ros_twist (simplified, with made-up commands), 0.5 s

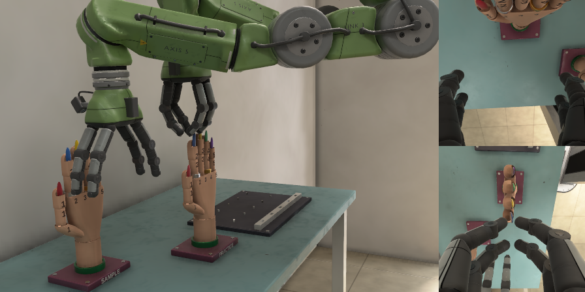R 405 268 1070, -1 -1 -100, -99 -13 1, 9, tips 18 -13 147, 18 12 147, -18 11 146, -18 -11 146. L 424 449 1007, 0 0 -100, 0 -100 0, 126, tips 18 74 147, 18 -74 147, -18 -74 147, -18 74 147. Base. Camera -144 1014 1185, 53 -83 -16, -84 -54 -3

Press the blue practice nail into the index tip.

right_twist: {linear: {x: -0.002, y: 0.000, z: 0.005}, angular: {x: 0.00, y: -0.02, z: 0.00}}
right_gripper: {position: 0.003}
right_thumb: {thumb_x: 0.000, thumb_y: 0.010, thumb_z: 0.000}
right_index: {index_x: 0.000, index_y: -0.009, index_z: 0.000}
right_middle: {middle_x: 0.000, middle_y: -0.004, middle_z: 0.000}
right_ring: {ring_x: 0.000, ring_y: 0.007, ring_z: 0.000}
left_twist: {linear: {x: 0.000, y: 0.000, z: 0.000}, angular: {x: 0.00, y: 0.00, z: 0.00}}
left_gripper: {position: 0.126}
left_thumb: {thumb_x: 0.000, thumb_y: 0.000, thumb_z: 0.000}
left_index: {index_x: 0.000, index_y: 0.000, index_z: 0.000}
left_middle: {middle_x: 0.000, middle_y: 0.000, middle_z: 0.000}
left_ring: {ring_x: 0.000, ring_y: 0.000, ring_z: 0.000}
cmd_vel: {linear: {x: 0.000, y: 0.000}, angular: {z: 0.000}}
